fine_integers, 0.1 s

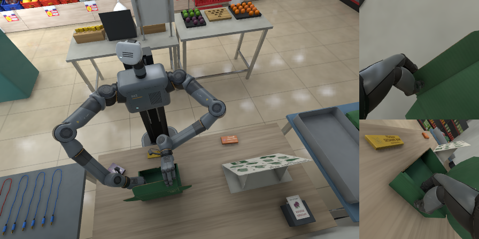R 524 -175 828, 17 -2 -99, 1 100 -2, 3, tips 17 37 122, 24 57 123, 6 56 124, -14 43 57. L 616 7 1069, 79 -4 -61, -61 4 -79, 0, tips 17 -36 122, 24 -50 124, 6 -50 124, -14 -42 57. Base. Camera 846 36 1975, -54 12 -83, 26 96 -4
52383,-17527,82824,163,29706,-321,301,1709,3687,12245,2444,5699,12280,560,5577,12353,-1354,4267,5655,61645,738,106920,-16306,17263,-8454,0,1707,-3606,12153,2377,-5011,12352,560,-4990,12407,-1351,-4242,5684,0,0,0

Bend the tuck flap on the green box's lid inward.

52375,-17780,81622,168,29798,-405,0,2097,6682,10833,2359,4361,11712,560,4138,11650,-1363,4263,5663,61772,696,106028,-14368,15226,-10374,0,2099,-6286,10934,2274,-3642,11625,560,-3485,11476,-1335,-4205,5713,2,0,-2
